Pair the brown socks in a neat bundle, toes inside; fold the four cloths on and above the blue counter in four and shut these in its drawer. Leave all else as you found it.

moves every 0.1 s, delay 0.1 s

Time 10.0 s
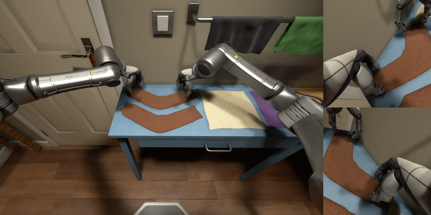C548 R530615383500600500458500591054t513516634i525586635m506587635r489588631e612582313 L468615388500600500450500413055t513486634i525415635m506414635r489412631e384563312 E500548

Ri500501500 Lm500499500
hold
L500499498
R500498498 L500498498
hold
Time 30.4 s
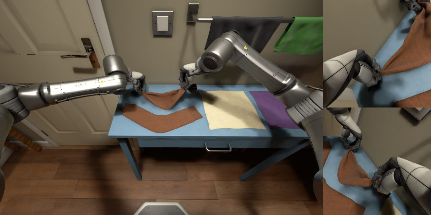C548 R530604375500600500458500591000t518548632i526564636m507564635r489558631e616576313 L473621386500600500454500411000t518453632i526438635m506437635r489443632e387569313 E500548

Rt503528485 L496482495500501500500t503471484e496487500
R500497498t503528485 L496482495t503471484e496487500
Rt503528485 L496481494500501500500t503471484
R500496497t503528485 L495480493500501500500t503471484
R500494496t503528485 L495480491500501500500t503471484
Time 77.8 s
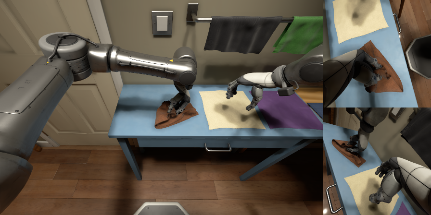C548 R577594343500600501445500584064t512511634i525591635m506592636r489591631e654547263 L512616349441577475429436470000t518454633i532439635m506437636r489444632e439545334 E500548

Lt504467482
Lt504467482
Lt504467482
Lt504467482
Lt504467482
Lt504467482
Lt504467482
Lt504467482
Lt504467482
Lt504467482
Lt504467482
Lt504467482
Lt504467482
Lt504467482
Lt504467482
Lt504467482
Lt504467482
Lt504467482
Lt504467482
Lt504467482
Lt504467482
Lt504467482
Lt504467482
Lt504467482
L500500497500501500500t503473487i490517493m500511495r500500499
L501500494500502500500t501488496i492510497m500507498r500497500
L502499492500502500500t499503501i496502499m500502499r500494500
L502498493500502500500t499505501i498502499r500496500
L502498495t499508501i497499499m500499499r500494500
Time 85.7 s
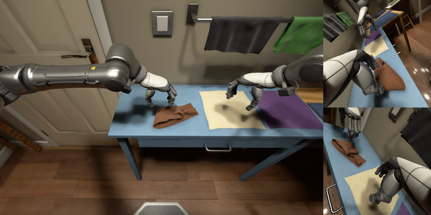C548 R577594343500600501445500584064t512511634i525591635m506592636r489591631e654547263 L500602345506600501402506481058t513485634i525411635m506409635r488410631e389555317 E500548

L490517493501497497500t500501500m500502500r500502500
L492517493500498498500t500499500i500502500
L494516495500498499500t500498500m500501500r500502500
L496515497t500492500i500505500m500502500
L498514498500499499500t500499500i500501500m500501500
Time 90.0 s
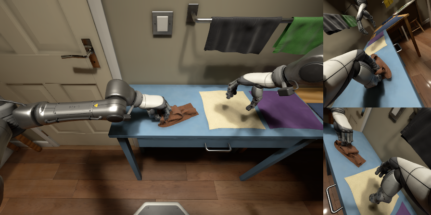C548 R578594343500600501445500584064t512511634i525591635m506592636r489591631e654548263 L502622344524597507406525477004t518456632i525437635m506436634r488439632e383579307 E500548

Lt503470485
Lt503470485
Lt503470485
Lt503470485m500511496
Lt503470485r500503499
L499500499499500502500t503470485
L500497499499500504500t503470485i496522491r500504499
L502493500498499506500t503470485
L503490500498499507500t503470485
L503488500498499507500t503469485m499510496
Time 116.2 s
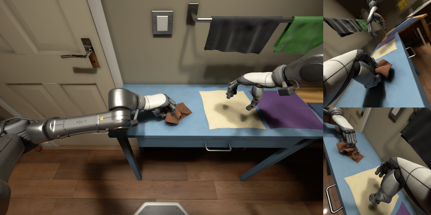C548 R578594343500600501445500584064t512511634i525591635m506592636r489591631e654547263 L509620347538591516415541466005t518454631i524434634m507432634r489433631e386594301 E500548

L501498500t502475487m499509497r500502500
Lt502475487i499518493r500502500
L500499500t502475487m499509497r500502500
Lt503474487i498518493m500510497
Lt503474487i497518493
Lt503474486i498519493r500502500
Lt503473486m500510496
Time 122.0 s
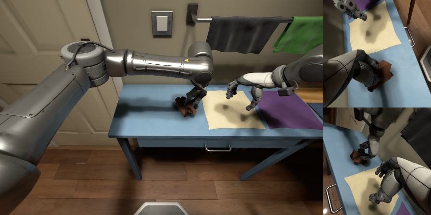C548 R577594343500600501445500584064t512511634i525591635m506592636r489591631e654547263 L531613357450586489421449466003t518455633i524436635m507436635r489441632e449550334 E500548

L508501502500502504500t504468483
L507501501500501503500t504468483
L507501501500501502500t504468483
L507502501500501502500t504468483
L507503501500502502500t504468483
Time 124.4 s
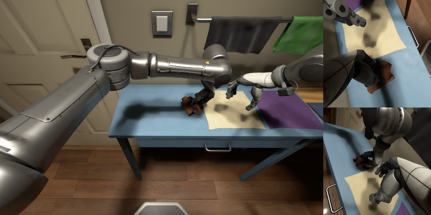C548 R577594343500600501445500584064t512511634i525591635m506592636r489591631e654547263 L539616359441580491425441470004t517457633i525437635m507436635r489441632e466551332 E500548

L500498500i500499500m500501500r500496500
L500497499t499508501i500495501m500497500r500494500
L499497499i500498500m500499500r500498500
L500497500t499507500i500494500m500495500r500495500
L501497500t500501500i500497500m500499500r500499500
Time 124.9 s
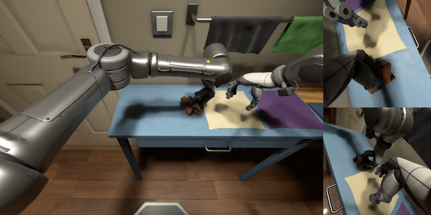C548 R577594343500600501445500584064t512511634i525591635m506592636r489591631e654547263 L540615360441580491425441470017t516467634i525434635m507434635r489433632e466550332 E500548

L501496499501500499500t500502500i500494501m500496501r500496500
L502496499t500500499i500495501
L502496499t499504500i500492500m500494500r500494500
L502496500t500501500i500498500m500499500r500499500
L502496500501500499500t500503500i500498500m500497500r500497500
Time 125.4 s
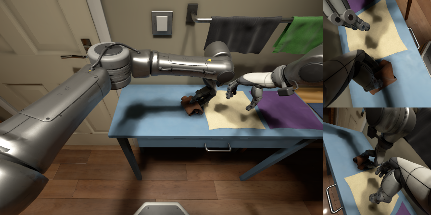C548 R577594343500600501445500584064t512511634i525591635m506592636r489591631e654547263 L541614360442581492424442469028t515471634i525426635m507428635r489427632e467550332 E500548

L503496500501500498500t500501500i500501500
L504496500501500498500t499505500i500497500m500495500r500495500
L505496500501500498500t500501500i500499500m500499500r500499500
L506496500501500497500t499504500i500497500m500497500r500497500
L505495500501500496500t500501500i500499500m500499500r500499500
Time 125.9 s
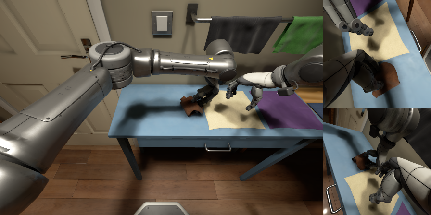C548 R577594343500600501445500584064t512511634i525591635m506592636r489591631e654547263 L544612361444583493423445469034t514474634i525424636m507425636r489424632e468549331 E500548

L504495500502500496500t499504500i500496500m500496500r500496500e499497500
L503495500502500496500t500501500i500499500m500499500r500499500
L502493499501500496500t499503500i500497500m500496500r500497500
L501493497501500495500t500501500i500499500m500499500r500499500
L500491496502499494500t499504500i500496500m500496500r500496500
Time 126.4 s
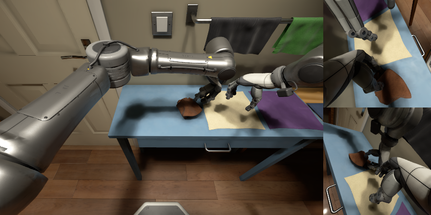C548 R577595343500600501445500584064t512511634i525591635m506592636r489591631e654548263 L547611361450587495419452467041t514478634i525421636m507420636r489420632e466548332 E500548

L499490496502498493500t500501500i500499500m499500500r500499500
L499488495502498492500t499503500i500497500m500497500r500497500
L499488494502498492500t500501500i500500499m500499500r500499500
L499489493501498492500t499504500i500496500m500496500r500496500
L498489493501498493500t499506500i500494500m500494500r500494500
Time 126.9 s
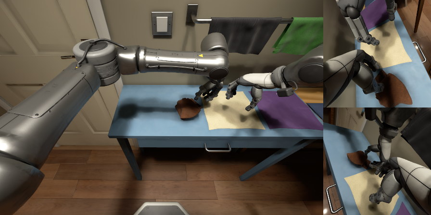C548 R577595343500600501445500584064t512511634i525591635m506592636r489591631e654548263 L547606359463593497414464463047t513481634i525418635m507417636r489417632e458548333 E500548

L496489493502497493500t499506500
L494488491502497492500i500497500
L491488489501497492500
L488488488501496492500i500499500
L485488487502495491500e474502501
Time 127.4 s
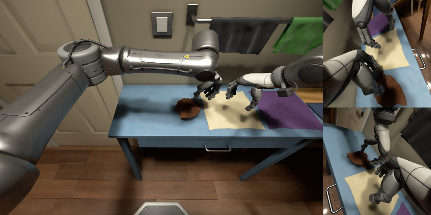C548 R577595343500600501445500584064t512511634i525591635m506592636r489591631e654548263 L545600355476597498412478458059t512487634i525412635m507412636r489411632e448549335 E500548

L483488486502495491500
L482488485501496491500
L481488485501496492500
L481489485501495493500
L481490486501495493500
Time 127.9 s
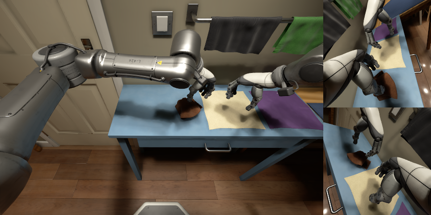C548 R577594343500600501445500584064t512511634i525591635m506592636r489591631e654547263 L538593348492600501414494450060t512487634i525411635m507412636r489411632e432551334 E500548

L482490487501496493500
L484491488501496494500
L486493490501497496500
L488495491501498497500
L493497494500498498500
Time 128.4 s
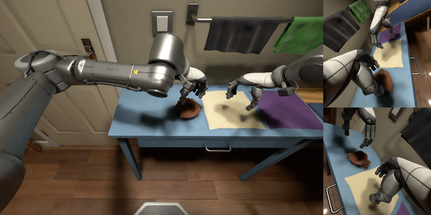C548 R577594343500600501445500584064t512511634i525591635m506592636r489591631e654547263 L530589342503600503417504444060t512487634i525411635m507412636r489411632e420555331 E500548

hold
hold
L500501502500497500500t500499500i500501500m500501500r500501500
L500503505500494500500t500496500i500503500m500502500r500502500
L501505508499491500500t500499500i500501500
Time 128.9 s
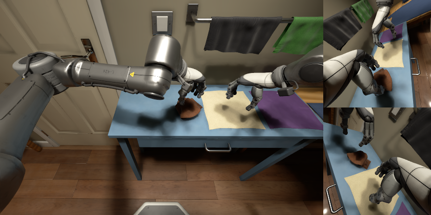C548 R577594343500600501445500584064t512511634i525591635m506592636r489591631e654547263 L529589342504600503420505440059t512487634i525412635m507412636r489412632e418556331 E500548

L501506509499489501500t500497500i500502500m500502500r500503500
L501507511500487501500t501489499i500506500m500504499
L502508511500486501500t500498500i500503500m500503500r500503500
L502509512499485501500t500497500i500503500m500503500
L502510513499485501500t500502500r500502500
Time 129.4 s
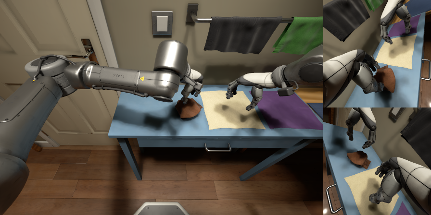C548 R577594343500600501445500584064t512511634i525591635m506592636r489591631e654547263 L530594348502600502435503424047t514480634i525417635m507417635r489416632e423558332 E500548

L502511513500485500500
L502511512500486500500t500499500i500502500m500502500r500502500
L501512511500487501500t500497500e512505501
L501512510500488501500t501491499i500504499m500503499r500503500e512504501
L501512509500489501500t500499500i500502500m500501500
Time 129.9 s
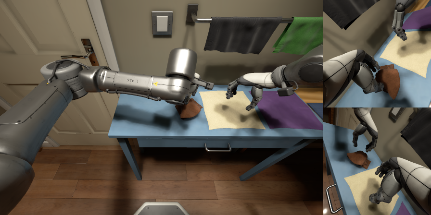C548 R577594343500600501445500584064t512511634i525591635m506592636r489591631e654548263 L532600355500600501457501410043t514478634i525419635m507419635r489418632e430562333 E500548

L501512507500491500500t500496500i500503500m500502500r500503500
L500511505500494500500t500502500i500500501m500501500
L500511502500496500500t500498500i500501500
L499511500t500502500
L499512499
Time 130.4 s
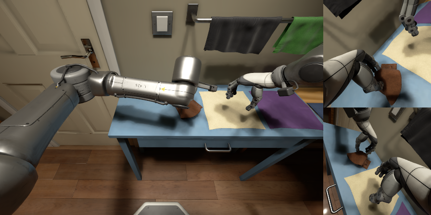C548 R577594343500600501445500584064t512511634i525591635m506592636r489591631e654547263 L532607358500600500469500405037t514475634i525422635m507421635r489421632e435565332 E500548

L499513499
L499514499
L499514499
L499514499
L499513499
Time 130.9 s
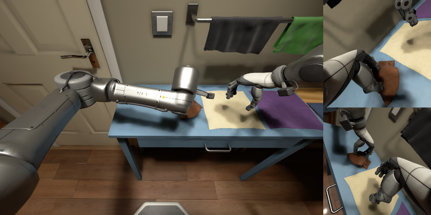C548 R577594343500600501445500584064t512511634i525591635m506592636r489591631e654547263 L532614358500600500469500405039t514477634i525423635m507421635r489421632e434570331 E500548

L499512499i500499500e501505499
L499509499
L499507499
L499504499
Lm500501501
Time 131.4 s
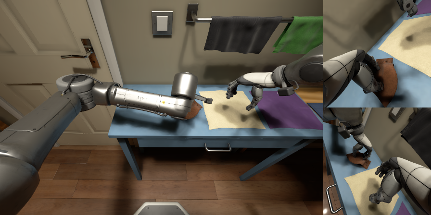C548 R577594343500600501445500584064t512511634i525591635m506592636r489591631e654547263 L532619358500600501469501405039t514477634i525422635m507422635r489421632e434573331 E500548

L499502499
hold
Lt500500501i500499501
hold
Lm500500501
hold
Lm500499500
hold
Lt500500499
Li501498500
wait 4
Lm500500501
hold
hold
Lt500501501i500498500
hold
hold
Li500499500
hold
hold
hold
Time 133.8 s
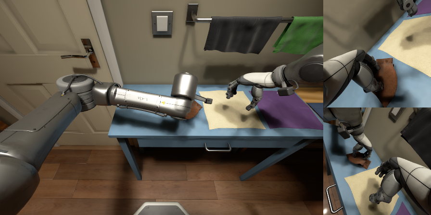C548 R577594343500600501445500584064t512511634i525591635m506592636r489591631e654547263 L532619359500600501469501405039t514477634i525422635m507422635r489422632e434573331 E500548

Lt500500499
Lm499499500
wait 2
Lm500499501
Lt500497500i500501500m501500500r500503500
L497501499499501500500t500493499i500503500m500502500r500505500
L496501500499502500500t501489498i500505499m500503499
L494501500499504500500t500492499m500503500r500503500
L493501500500505500500t500497500i500503500r500502500
L492500500500505500500t499502501i500501501r500502500
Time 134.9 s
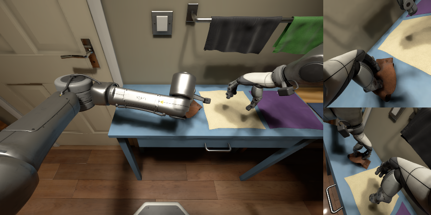C548 R577594343500600501445500584064t512511634i525591635m506592636r489591631e654547263 L531619359500600501466501406028t516469633i525425634m506424634r489426632e432573331 E500548

L492500500499506500500r500503500
L491500500499506501500
L491500501500507500500m500501501r500502500
L490501501500508500500t500501500
L489501501500508500500r500502500
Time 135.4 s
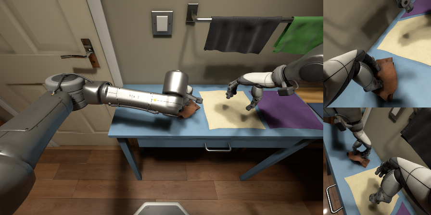C548 R577594343500600501445500584064t512511634i525591635m506592636r489591631e654547263 L528619359500600501456501410028t515470634i525426635m507426635r489430632e427572330 E500548

L489501501499509500500
L488501502499511500500
L487500502500512500500
L486500502500513500500t500501500
L486501502499513500500e482489497
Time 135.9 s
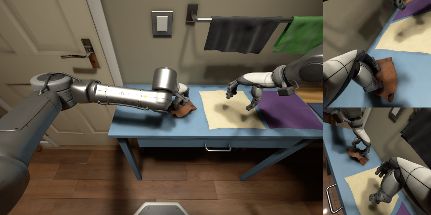C548 R577594343500600501445500584064t512511634i525591635m506592636r489591631e654547263 L523619360500600501440501420029t515471634i525426635m507426635r489431632e418570329 E500548

L486501502499514500500
L486500502500514500500
L486501502500514500500
L486501502500514500500
L486500502499513500500
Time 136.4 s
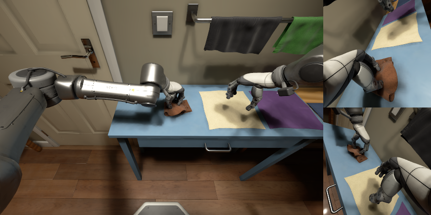C548 R577594343500600501445500584064t512511634i525591635m506592636r489591631e654547263 L516619362500600501422501437030t515472634i525426635m507426635r489431632e409564327 E500548

L487500502499513500500
L488501501500513500500
L489501501500513501500
L489500501500513501500
L488500501500513500500
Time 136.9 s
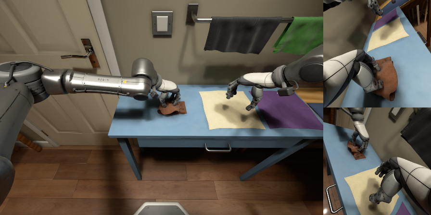C548 R577594343500600501445500584064t512511634i525591635m506592636r489591631e654547263 L511619363500600501409501458030t515472633i525426635m507426635r489432632e404558325 E500548

L488501500499514500500
L488501501499514500500
L488501501500514501500
L488501501500514501500
L489501501499514501500
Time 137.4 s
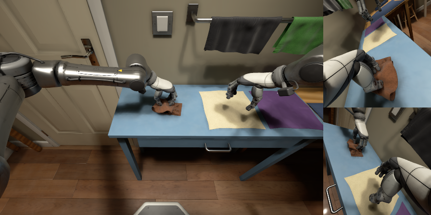C548 R577594343500600501445500584064t512511634i525591635m506592636r489591631e654547263 L505619364501600501402501481030t515472633i525426635m507426635r489432632e401552325 E500548

L489501500499514500500e502498501
L490500500500514500500
L490500500500513500500
L491501499500513501500
L491501500500512501500
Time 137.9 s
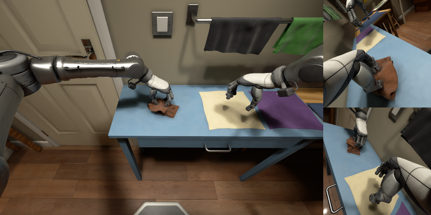C548 R577595343500600501445500584064t512511634i525591635m506592636r489591631e654548263 L501619365501600501400501506030t515472633i525426635m507426635r489432632e401552325 E500548

L492501500499510501500
L493500500499509500500
L494501499500508500500
L495501499500507500500
L496500499500505501500
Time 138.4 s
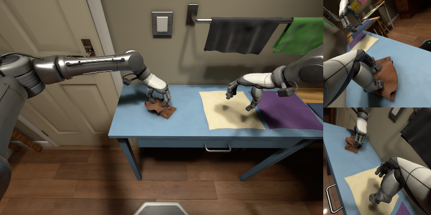C548 R577595343500600501445500584064t512511634i525591635m506592636r489591631e654548263 L497619365501600500403501524030t515472633i525426635m507426635r489432632e402554325 E500548

hold
hold
hold
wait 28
R494499498 L498498499
R488499497501499501500 L498494499
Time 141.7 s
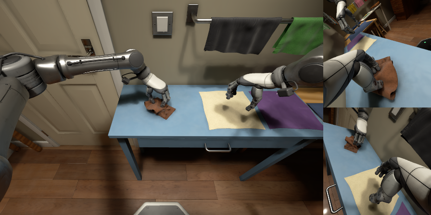C548 R577594343500600501445500584064t512511634i525591635m506592636r489591631e654548263 L497619365500600500404500528030t515472634i525426635m507426635r489432632e403554325 E500548

R482500496502498502500 L498490499
R478500496502498502500 L499487499500499500500
R475500495502498502500 L499485499
R474500495503498502500 L498485499e501490501
R474500495503498502500 L498485498500499500500
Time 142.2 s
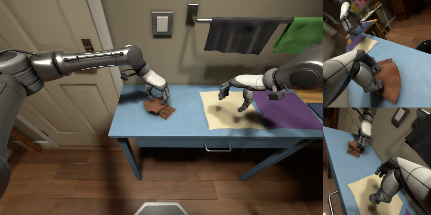C548 R568595341497600503443496582064t512511634i525591635m506592636r489591631e653551267 L496614365500600500404500527030t515472634i525426635m507426635r489432632e402552325 E500548

R475500495503498502500 L498485498t499504501i500496500m500496500r500490500
R475501495503498502500i500499500m500499500 L496485498500498500500t499505501
R475501495503498502500t500501500m500498500r500499500 L492486498500497500500
R474501495503498502500t500504500i500498500 L488486496500496500500
R474501496503498502500t500501500 L484485494500495500500
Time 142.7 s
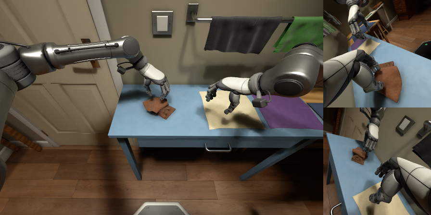C548 R555595339494599508441490580064t512511634i525591635m506591636r489591631e650557275 L495607364500600500403500524038t514476634i525422635m507422635r489422632e400546324 E500548

R473502496503497502500t500502500i500498500m500499500r500499500 L479485493500493500500
R473502495503497503500t500499500i500499500r500499500 L476485493500492500500
R473502495503498503500t500501500r500499500 L474485492500492499500e477486484
R475502496504498503500m500499500r500499500 L473485491500491500500e476487482
R476502496504497502500t500504500i500497500m500498500r500499500 L473486491500491500500e477488481
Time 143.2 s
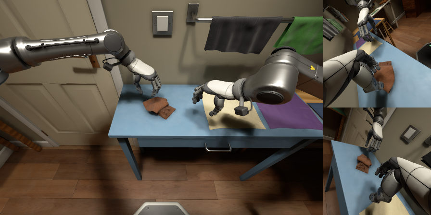C548 R541597338489598513438483577060t512513634i525589635m506589636r489590631e644565285 L484599361500600501401500512039t514477635i525422635m507422635r489422632e389540317 E500548

R477503496503497502500t500501500i500499500r500499500 L473488491499492500500
R479503496502498502500r500499500 L475489492499492500500
R482502496502499502500t500500499i500499500r500498500 L477490493500492500500
R486501497502499502500t500500499i500499500 L480492493500494500500
R489500498502499501500t500501500 L484493494500495500500
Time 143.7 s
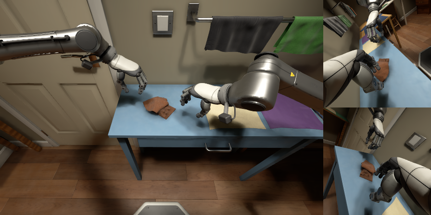C548 R530598336484597518436476573056t513515634i525587635m506587636r489588632e638571292 L471593357500600501400500496039t514477635i525422635m507422635r489422632e377534306 E500548

R494500498t500500501 L492496497
R498500499 L498498499
hold
hold
hold
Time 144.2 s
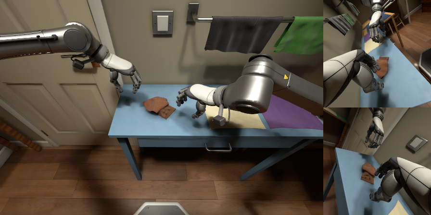C548 R527598336483597519435475572056t513515634i525586635m506587636r489587632e636573295 L467591356500600500400500491039t514477635i525422635m507422635r489422632e373533302 E500548

hold
R495500503500499500500t500502500i500499500m500499500r500499500
R489502508500498501500t500507499i500496500m500497499r500497500
R484504513501498501500t500502500i500498500m500497500
R482505515501498500500t500507499i500496500m500497500r500497500
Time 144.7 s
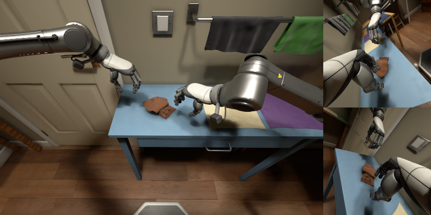C548 R524599339482597519434474571050t513519634i525584635m506585635r489585632e634574297 L467591356500600500400500491039t514477635i525422635m507422635r489422632e373533302 E500548

R480505517501498500500t500501500i500499500m500499500
R478506518501497501500t500501500i500497500m500496500r500497500
R477507519501497501500t500503500i500497500m500498500
R478507519501498501500t500501500i500499500
R479508518501498501500t500499500i500499500r500498500
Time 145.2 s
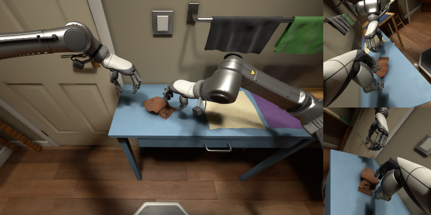C548 R513603348481596519431473568042t514522634i525580635m506582635r489582632e624579305 L467591356500600500400500491039t514477635i525422635m507422635r489422632e374533302 E500548

R480509517501498501500t500505499i500496499m500497499r500497500
R483508515501498501500t500501500i500498500m500498500r500498500
R486508512501498500500t500503500i500497500m500496500r500497500
R490509508t500504500i500498500m500499500
R493509505501499501500t501515497i499492498m500496499
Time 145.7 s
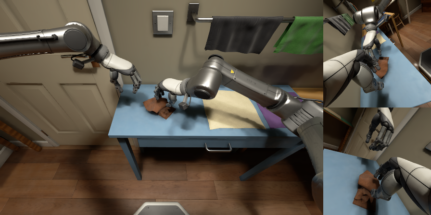C548 R503608357480596519429473565037t514525634i525577635m506578635r489578632e615583311 L467591356500600500400500491039t514477635i525422635m507422635r489422632e374533302 E500548

R497509502t500499500i500499500m500498500
R500509500t500504499i500497500m500497500
R500510498t499492501i500504501m500500501
R500511498t499495501
R500511499t499495501
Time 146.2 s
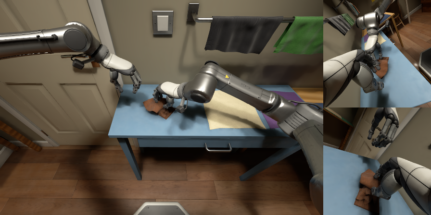C548 R502613358479596519429472564030t515529633i525574635m506576635r489577632e614586311 L467591356500600500400500491039t514477635i525422635m507422635r489422632e374533302 E500548

R501510499e498508496
R501509499e498508496
R501507499
hold
hold
